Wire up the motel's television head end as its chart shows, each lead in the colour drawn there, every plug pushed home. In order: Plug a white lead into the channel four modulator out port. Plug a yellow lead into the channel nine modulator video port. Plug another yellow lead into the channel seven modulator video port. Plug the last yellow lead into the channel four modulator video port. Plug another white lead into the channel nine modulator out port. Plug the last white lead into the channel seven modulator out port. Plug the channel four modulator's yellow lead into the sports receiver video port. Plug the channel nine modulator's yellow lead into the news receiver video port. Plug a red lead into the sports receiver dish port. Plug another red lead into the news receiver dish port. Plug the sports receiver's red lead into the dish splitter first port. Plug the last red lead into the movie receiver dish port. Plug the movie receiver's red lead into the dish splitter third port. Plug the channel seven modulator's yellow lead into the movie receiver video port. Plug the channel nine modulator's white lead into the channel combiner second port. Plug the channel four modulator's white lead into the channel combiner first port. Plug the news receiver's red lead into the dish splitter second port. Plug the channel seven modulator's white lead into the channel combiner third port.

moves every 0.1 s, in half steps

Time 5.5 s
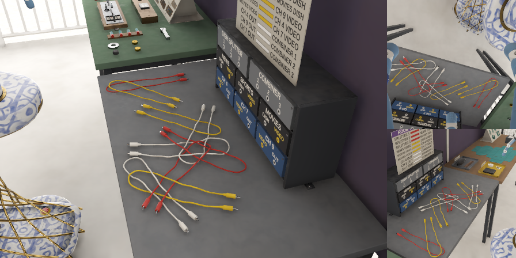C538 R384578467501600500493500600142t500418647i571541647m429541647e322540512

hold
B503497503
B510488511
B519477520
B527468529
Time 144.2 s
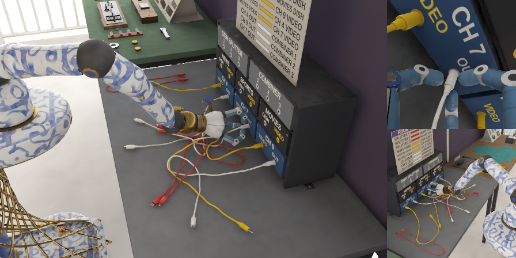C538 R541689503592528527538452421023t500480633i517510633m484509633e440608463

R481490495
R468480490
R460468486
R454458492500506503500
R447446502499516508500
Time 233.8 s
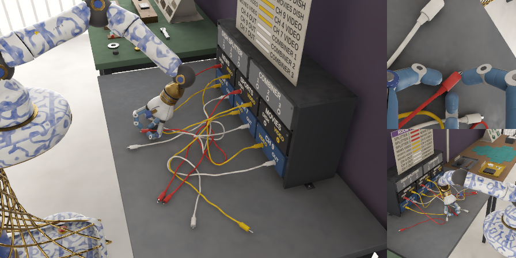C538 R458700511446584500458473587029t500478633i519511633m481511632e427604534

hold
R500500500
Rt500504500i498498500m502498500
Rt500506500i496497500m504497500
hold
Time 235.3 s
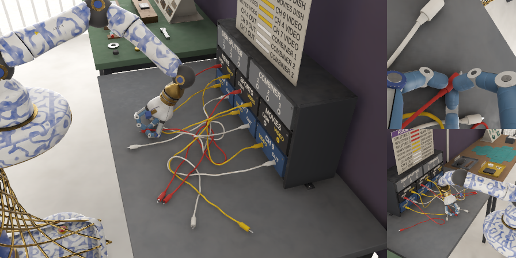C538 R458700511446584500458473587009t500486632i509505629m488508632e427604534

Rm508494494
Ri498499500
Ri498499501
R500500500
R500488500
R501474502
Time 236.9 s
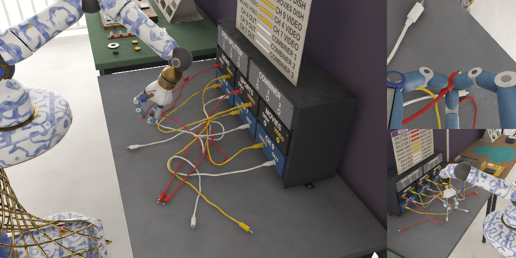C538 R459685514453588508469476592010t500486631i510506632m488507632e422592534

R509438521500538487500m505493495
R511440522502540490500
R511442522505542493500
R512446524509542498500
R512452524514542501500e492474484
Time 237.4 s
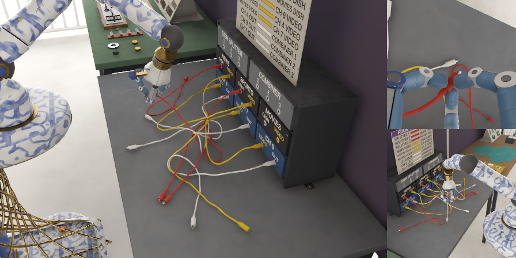C538 R462669521466591526504474597011t500486632i510506632m488507632e415580532

R514454523522546505500e498478478
R513456525526546507500t500505497i499499499m506493494
R515458527532546507500t500506496i498498498m507492493
R516462528539546506500i497498498
R516464528544544503500
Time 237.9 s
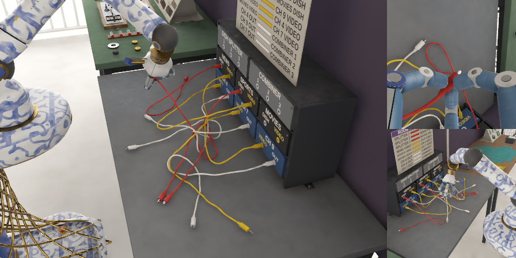C538 R467657529480577560544453576010t500486631i510505631m488507632e415573525

R517464530545546501500
R516468531544546497500i498499499
R517470533545544491500
R519472536542546488500e484480490
R521474537537548488500e477480501
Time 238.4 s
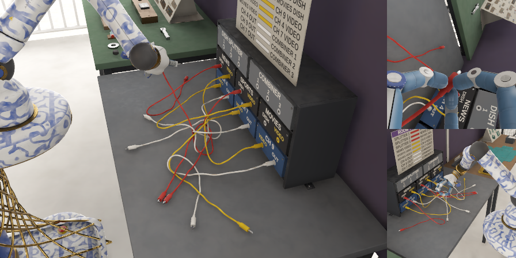C538 R473647538514546588564428527010t500486631i510505631m488507632e412567518

R522476539531550487500i499499500m508492492e471478506
R526480541527552488500e466478513
R533486540519554492500e457480520
R538490539513558497500e449480527
R545492538508564504500e440480532
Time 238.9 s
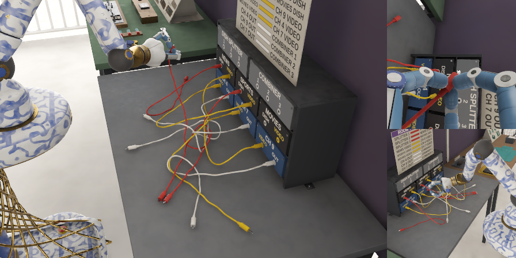C538 R483641549558525577560423480010t500486631i510505631m488507631e402561522

R551496536506566513500e436482535
R559500537506570523500
R568502537507570533500
R573506538511566541500
R575510539513558544500
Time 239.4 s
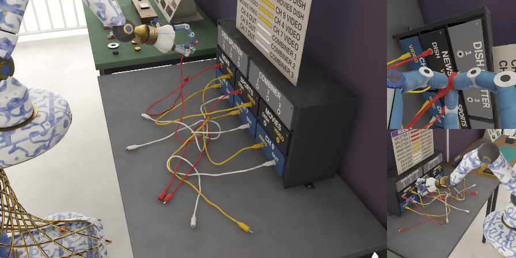C538 R501642556585540534552440439010t500486631i510505631m488507631e391560531

R572516536513538541500
R566518529511518535500
R554514515508508522500
R537508510503502510500t500507495i500499500m508491492
R518506509
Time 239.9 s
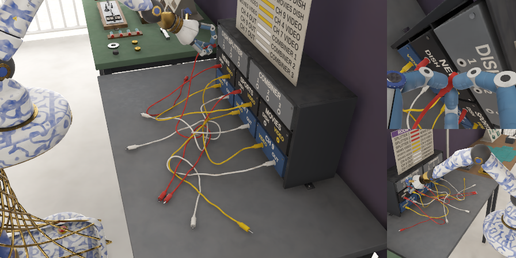C538 R517646563578559523552460425010t500486631i510505631m488507631e403566529

Rt500506496i501500501m507492493
Rt500504497i502501501m505494495
hold
hold
R505500503i500500501
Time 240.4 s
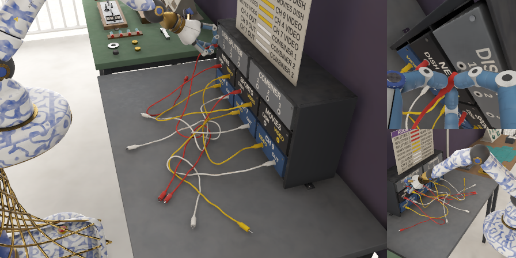C538 R517646563578559523553460425011t500486631i512506632m488507631e404566528

R511500507
R514502507
R511504504
R508504501
R506504498
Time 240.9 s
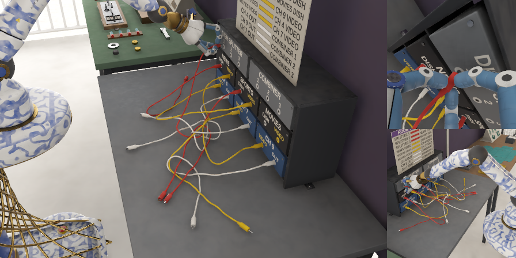C538 R520647564578559523553460425011t500486631i512506632m488507631e406568529

R505506496
R505506496
R506504498
R504504499
R506504498t500504499i497499497m505494496
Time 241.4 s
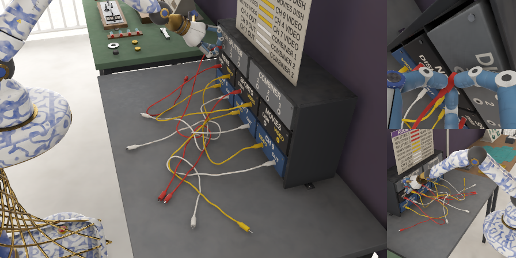C538 R522648564578559523553460425011t500486631i512506632m488507631e407569528

R507504499500500497500
R506502501503500487500t500505498i496499497m506494495
R501496502506500476500t500506497i496498497m507494494
R500494503510500471500i496498498m508493494
R500492503510500468500t500506496i496498497m508493493
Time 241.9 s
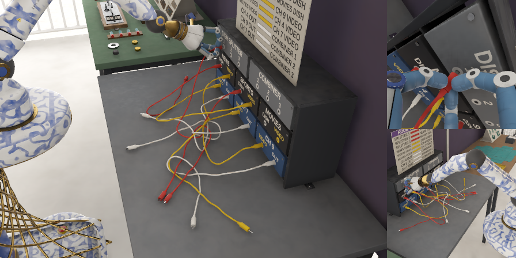C538 R522648564585546525547456424009t500486632i508504629m488506631e405572534

R500490503510500468500
R500490503508500470500i499500500m507493494
R501494502505500481500
R503496503
R505494503t500506497i499499499m508494494
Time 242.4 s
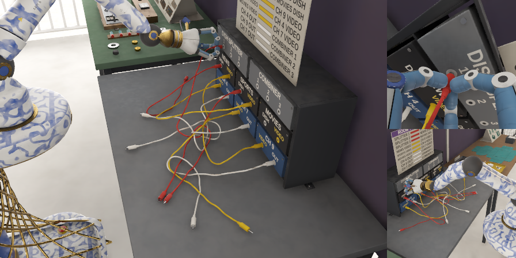C538 R522646564592528527538452421008t500486632i506503628m487507631e403577541

R507494505
R508498504
hold
R507500502
R507500502
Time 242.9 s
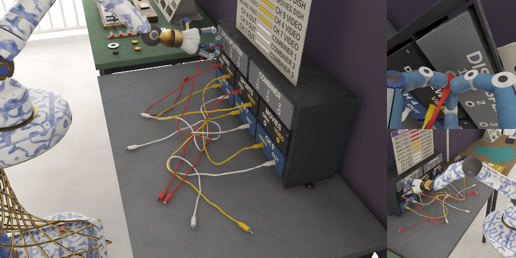C538 R522646564592528527538452421008t500486632i506503628m487507631e403577541

hold
hold
hold
R504498502t500505498m506495496
R501498502t500502499i499500500m502498499
R494502499t500499500i501500500m499500500e494504508
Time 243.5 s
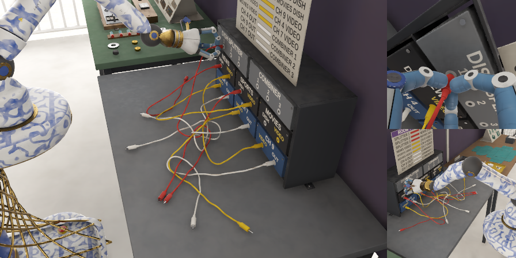C538 R522646564592528527538452421008t500486632i506503628m487507631e403577541

R490504498t500498500i501501500m499501500
R487506497t500498500i502501500m498501500
R488506495t500500499i501500500m501499499
R489506496t500501500m500499500
R493504498i504502502m501499500
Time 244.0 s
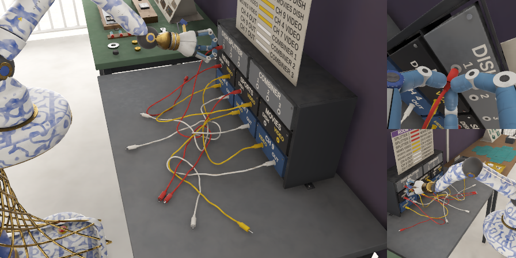C538 R519648563592528527538452421011t500485632i507504628m486507631e402577542

Rt500500501i505503504m500500501
Ri505504504
Rt500502501i501501504m502500501
Rt500505500i498499502m504498500
Rt500505500i497498501m504498500
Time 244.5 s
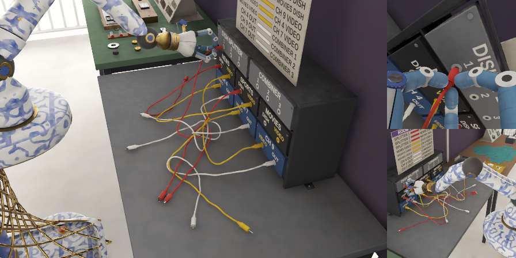C538 R519648563592528527538452421010t500488633i511506633m488507633e401577542

Rt500505500i496498500m504498500
Rt500499500i495498500m501500500
Rt500499500i495498500
Ri495497500m500500499
Rt500505498i497498497m505497497
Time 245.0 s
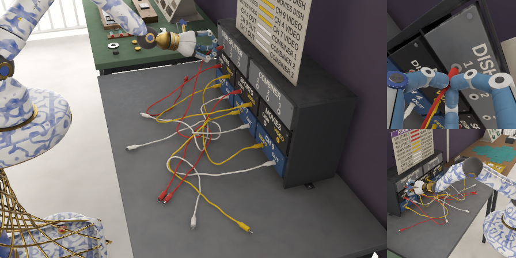C538 R519648563592527527538452421006t500488633i505503633m489507633e401577542

Rt500505497i497498496m506496496
R503498500
R507494502
R510494502t500505497m507495495
R512496505i497498498
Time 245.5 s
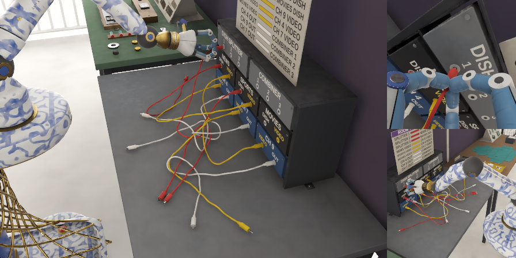C538 R519647563592528527538452421004t500489632i504502630m489508632e401576542

R515498506t500506497i497498497m508494495
R518498506i496498497m508493495
R521498506t500507497i496497496m509492494
R521500506i495497496
R517502504t500508496m510492494
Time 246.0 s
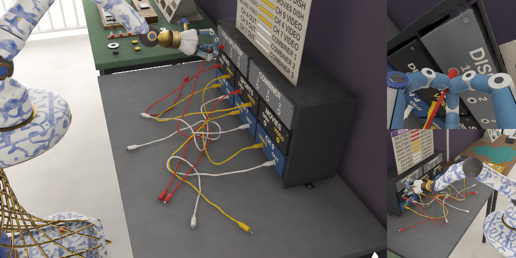C538 R521647563592528527538452421003t500489632i504502630m489508632e402577542

R517506504i494496496m511492493
R514506504i493496495
R510502502t500509495i493495494m512491492
hold
Rt500510494i492495493m513491491
hold
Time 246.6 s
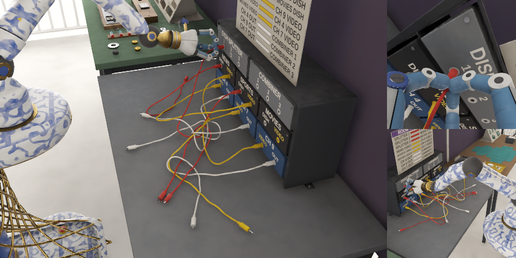C538 R521647563592528527538452421003t500489632i504502630m489508632e402577542

Ri491495493m514490490
Rt500508496i493496495m511492493
Rt500503498i498498498m504497498
Rt500499500i501500500m499500500
Rt500498500i501501500m499501500
Rt500498500i502501500m498501500
Rt500497501i503502500m497502501
Rt500493502i508505502m494503502
